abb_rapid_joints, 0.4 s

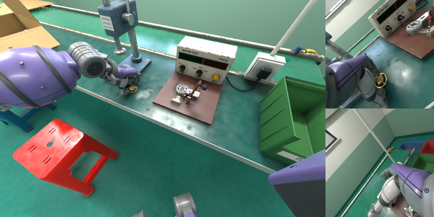R joints 38 136 44 124 -88 89 2, 478 -259 427, 91 8 -40, -7 -93 -35, 96, tips 15 -12 123, 21 106 124, 4 106 125, -13 107 122. L joints 118 28 -90 91 68 -49 18, 606 -20 2, 6 0 -100, -64 76 -3, 33, tips 16 -14 109, 15 -80 110, 6 -44 75, -10 -40 66. Torso joints 247. Camera 202 -24 370, 57 -19 -80, -32 -95 0
T_ROB_R: MoveAbsJ [37.6,136.4,43.5,123.9,-87.7,89.0,2.4], vmax, fine, tool0;
T_ROB_R: g_MoveTo 96.0;
T_ROB_R: Set_thumb [14.9,-12.0,123.1];
T_ROB_R: Set_index [21.1,105.6,124.2];
T_ROB_R: Set_middle [3.9,106.3,125.3];
T_ROB_R: Set_ring [-12.6,106.7,121.6];
T_ROB_L: MoveAbsJ [117.7,27.8,-89.7,90.7,67.8,-49.0,18.1], vmax, fine, tool0;
T_ROB_L: g_MoveTo 32.7;
T_ROB_L: Set_thumb [15.6,-14.1,109.1];
T_ROB_L: Set_index [15.3,-79.9,109.5];
T_ROB_L: Set_middle [6.0,-43.6,74.6];
T_ROB_L: Set_ring [-10.1,-40.2,65.7];
Set_torso [247.4];

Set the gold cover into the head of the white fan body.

T_ROB_R: MoveAbsJ [37.4,136.4,43.5,123.9,-87.8,88.8,2.4], vmax, fine, tool0;
T_ROB_L: MoveAbsJ [118.0,27.5,-91.7,90.1,67.6,-47.1,18.7], vmax, fine, tool0;
T_ROB_L: g_MoveTo 32.5;
T_ROB_L: Set_thumb [15.5,-13.9,109.1];
T_ROB_L: Set_index [15.0,-80.0,109.5];
T_ROB_L: Set_middle [6.0,-43.6,74.7];
T_ROB_L: Set_ring [-10.1,-40.7,65.8];
